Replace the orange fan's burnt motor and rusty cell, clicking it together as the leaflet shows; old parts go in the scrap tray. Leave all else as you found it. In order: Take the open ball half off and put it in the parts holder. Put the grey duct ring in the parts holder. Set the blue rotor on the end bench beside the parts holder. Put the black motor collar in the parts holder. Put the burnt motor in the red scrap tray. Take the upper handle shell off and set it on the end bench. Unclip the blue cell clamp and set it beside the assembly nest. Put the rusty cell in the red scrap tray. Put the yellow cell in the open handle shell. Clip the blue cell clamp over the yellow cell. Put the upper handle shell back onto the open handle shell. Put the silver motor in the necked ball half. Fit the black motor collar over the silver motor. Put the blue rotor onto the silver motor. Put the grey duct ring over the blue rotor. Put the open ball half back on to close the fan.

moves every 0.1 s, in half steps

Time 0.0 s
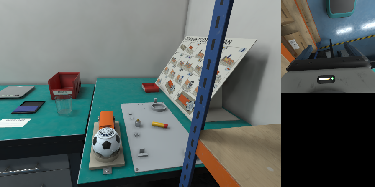C521 R489541242500600500400500497110e448425181

hold
B503500506
B511500520
B520501541
R497502505 B528501560
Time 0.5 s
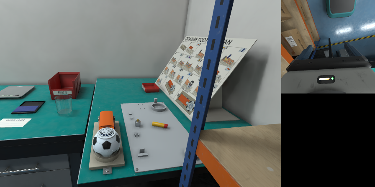C521 R484541250500600500400500492110e446425186

B533501574
B534502580
B529502576
B521502565
B510503542
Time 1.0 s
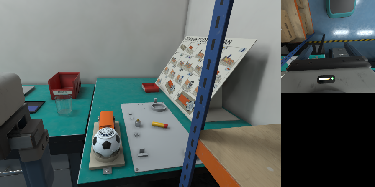C521 R465541271500600500403500474110e439425202

B505505519
B505506508
R502500499 B510507504
B514506500
B519506495
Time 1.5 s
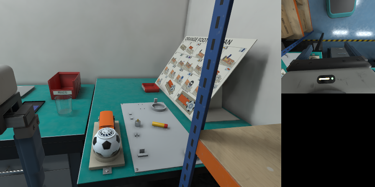C521 R460541277500600500404500471110e436425207

B524506491
B529505487
B532504484
B536504483
B540503481
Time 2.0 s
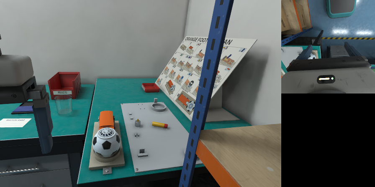C521 R455541292500600500405500470110e432425221

B544503480
R501500502 B547502478
B549501477
B552500476
B554500476
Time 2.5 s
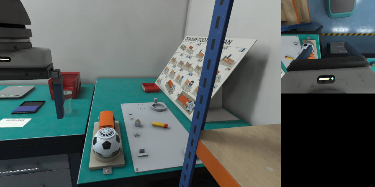C521 R449541316500600500404500471110e425425244

B556499477
B557498477
B557497478
B558497480
B559496482
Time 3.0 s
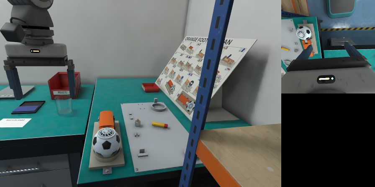C521 R443541344500600500403500474110e417425273

B559496485
B557496487
B557496490
B555495493
B553496495
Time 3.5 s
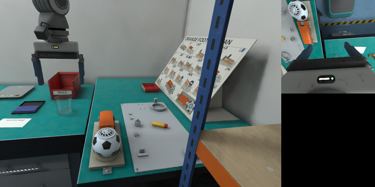C521 R440541371500600500402500479110e411425301

B551496499
B549496502
B546496504
B543496506
B539496507
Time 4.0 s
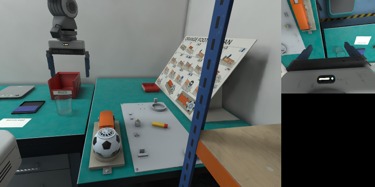C521 R437541394500600500402500481110e406425326

B536496508
B532496509
B528496510
B523497511
B519497510
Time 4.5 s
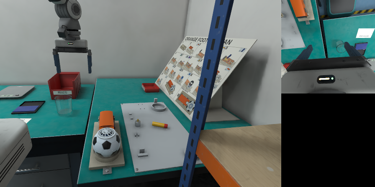C521 R435541408500600500402500481110e403425341

B515497510
B510497510
B505497510
hold
hold
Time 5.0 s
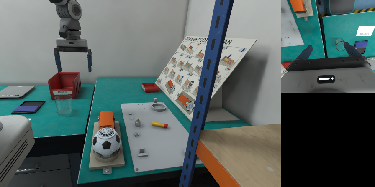C521 R434541412500600500402500481110e403425346

hold
hold
hold
R520498471500500500486 B500500500
R540496443
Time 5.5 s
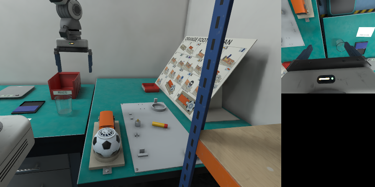C521 R436541409500600500402500480110e402425345

R554494420
R558494415
R561496413
R564494409
R563494407
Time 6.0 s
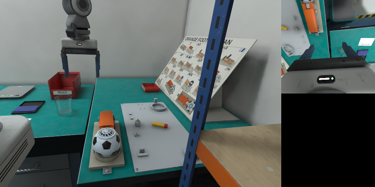C521 R452539387499600501402499480096e400424335

R561494408
R562494410
R564496409
R564498409
R564502409498498497500
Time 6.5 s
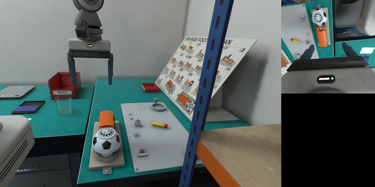C521 R467539363499600501402499480096e400424331

R563516412
R559532417
R548554433
R535568450
R520568471
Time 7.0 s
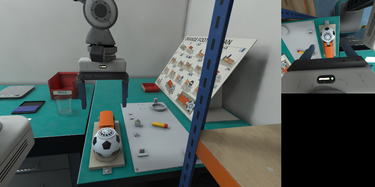C521 R479549347500600501402500480096e413425332

R509554488
R502532499
R500514500
R500504500500500500500
hold
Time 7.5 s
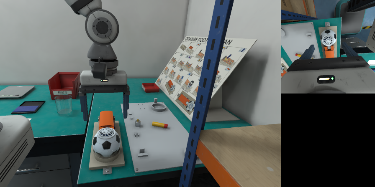C521 R480556345500600500402500480096e421427333

hold
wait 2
R500522500
R498546501
R498564501
R498566501
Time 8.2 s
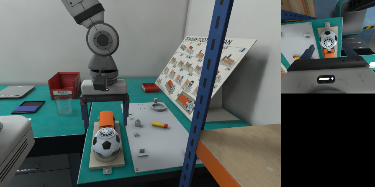C521 R480563345500600500402500480096e428429335

R500560500
R501550502
R500536500
R500522500
hold
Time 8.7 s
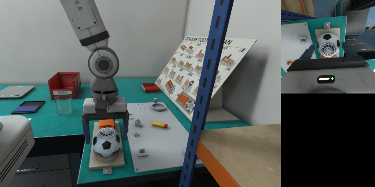C521 R480576345500600500402500480096e439434337

hold
hold
hold
R500500500500500500460
R500500500500500500460
R500500500500500500460
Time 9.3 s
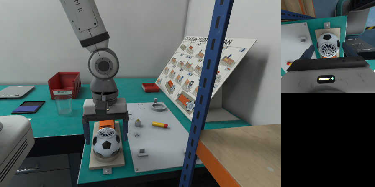C521 R480576345500600500402500480091e439434337

R500500500500500500460
R500500500500500500460
R500500500500500500490
R500500500500500500490
R500496500499500498490
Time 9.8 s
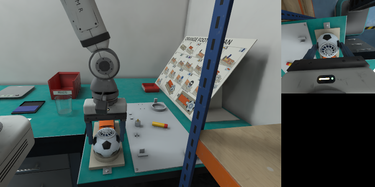C521 R480576345499600500402499480080e439434337

R500492500
R500486500
R500488500
R500492500
hold
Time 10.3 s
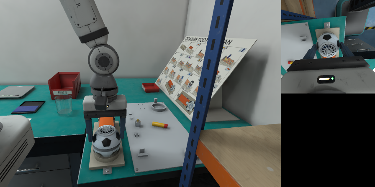C521 R480574345500600499402500480080e437433337

hold
R500480500
R504460502
R524456509
R548468517
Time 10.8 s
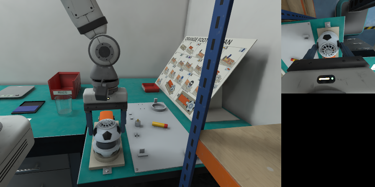C521 R482568346501600500402500480080e432431336

R576482528
R592492535
R601498539
R604500539
R604500539
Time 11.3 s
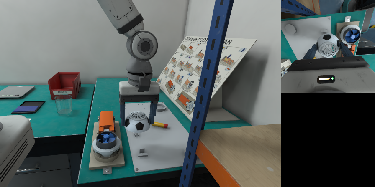C521 R502565354500600499402499480080e444438340

R601504539
R599518538
R592536535
R572564526
R548584517
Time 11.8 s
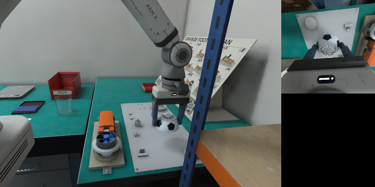C521 R528571364499600499402499480080e462452346

R522582510
R508568505
R500546500502500499500
R499526498
R499510498
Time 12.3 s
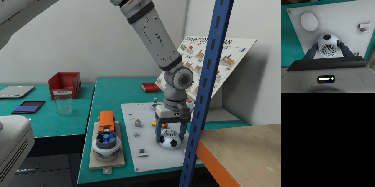C521 R532588365500600500402500480080e470462349

hold
hold
R498502501500500500510
hold
hold
hold
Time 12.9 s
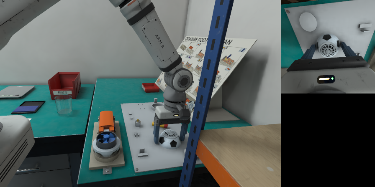C521 R532589365500600500402500480090e471462349

R500492500
R500464500
R499434498
R491414496
R476414491
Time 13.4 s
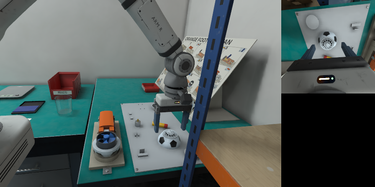C521 R531577365500600500402500480090e465455347

R451434481
R426458471
R408480465
R400492463
R399498461
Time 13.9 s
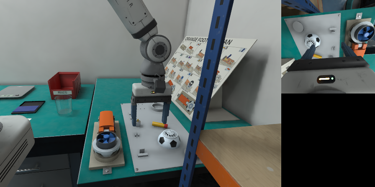C521 R512567358500600500402500480090e449441342

R399500461
R399502461
R400504463
R409510467
R424518472
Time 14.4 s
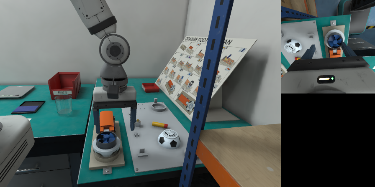C521 R486568348500600500402501480090e435432337

R453530482
R479538492
R494536499
R497526499
R500512500
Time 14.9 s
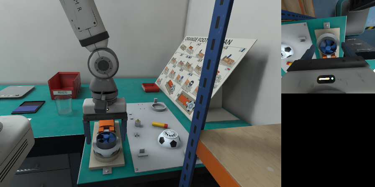C521 R480576345500600500402500480090e439434337

hold
hold
hold
R500500500500500500460
R500500500500500500460
R500500500500500500460
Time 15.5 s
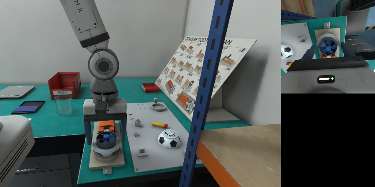C521 R480577345500600500402500480086e439434337

R500500500500500500460
R500500500500500500460
R500500500500500500460
R500498500500500500460
R500498500500500500490
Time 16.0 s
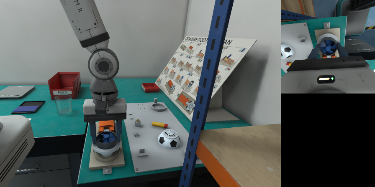C521 R480576345500600500402500480059e439434337

R500492500500500500490
R500480500500500500490
R500466500
R500454500
R504452507
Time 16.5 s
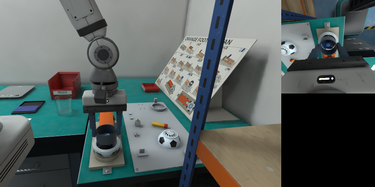C521 R480570345500600500402500480059e433431336

R510456520
R524466544
R543480570
R556492590
R560498597
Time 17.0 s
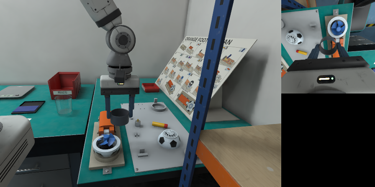C521 R490563361500600499402500480059e432432341

R558498598
R559500600
R561500599
R561500599
R557508596
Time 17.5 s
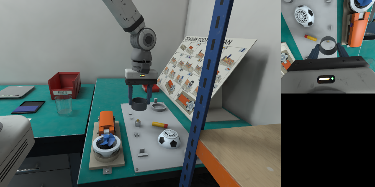C521 R505562387500600499402499480059e443440353

R556522595
R550546582
R539572563
R523586537
R510582517
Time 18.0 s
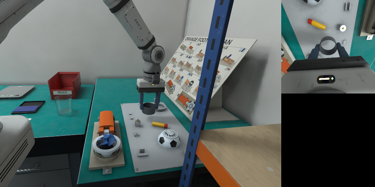C521 R515578404499600499402499479059e456455367

R504562502
R499538498
R499520498
hold
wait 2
R500500500500500500510
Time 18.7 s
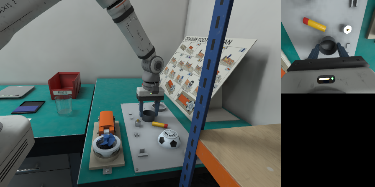C521 R515586404500600500402500480059e460460369

R500500500500500500508
hold
hold
R499480498
R499448498
